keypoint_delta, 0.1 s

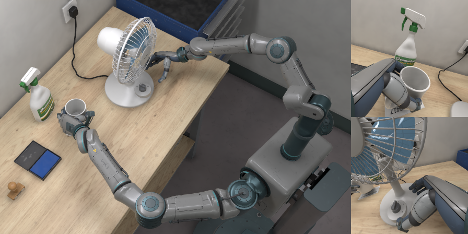R -22 1429 1074, -53 61 -59, -74 1 67, 80, tips 15 0 122, 21 94 121, 4 95 123, -13 95 119, -28 94 102. L -309 1425 871, 13 59 80, 99 0 -16, 73, tips 15 -6 122, 21 -97 121, 4 -92 123, -12 -91 120, -28 -91 103. Camera 1517, 5 85 52, 100 -5 0

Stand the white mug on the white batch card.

R501500500t500500500l500500501 L500501500485500502514500497t502477497i500508502m500512499r500500500l500500500
